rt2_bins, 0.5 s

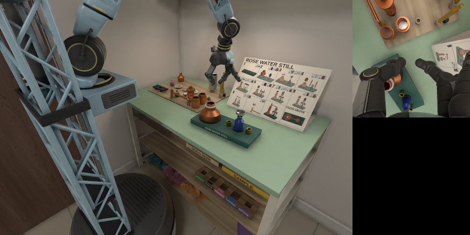R 619 -211 936, 12 21 -97, 87 -50 1, 21, tips 0 -25 175, 30 119 162, 0 19 176, -30 117 164. Base. Camera -205 -707 1285, 60 61 -52, 68 -73 -5

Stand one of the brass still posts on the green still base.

0 157 140 133 132 123 56 210 128 126 128 128 131 125 128 131 129 128 129 128 128 128 128
